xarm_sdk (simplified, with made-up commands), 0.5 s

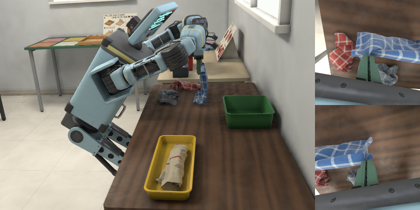R 483 -61 190, -1 0 -100, -1 -100 0, 2. L 492 130 192, 0 0 -100, -15 -99 0, 2. Base. Camera 475 -1737 645, -12 93 -35, 99 11 -6
right.set_servo_cartesian([483.4, -60.9, 189.8, -179.8, 0.4, -0.5])
right.set_gripper_position(15)
left.set_servo_cartesian([492.1, 129.6, 191.6, 179.8, 0.0, -8.8])
left.set_gripper_position(18)
base.move(0.0, 0.0, 0.0)

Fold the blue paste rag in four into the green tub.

right.set_servo_cartesian([542.9, -61.6, 144.8, -179.9, 0.2, -0.5])
right.set_gripper_position(27)
left.set_servo_cartesian([549.7, 129.8, 146.3, 180.2, 0.0, -8.8])
left.set_gripper_position(25)
base.move(0.0, -0.1, 0.0)
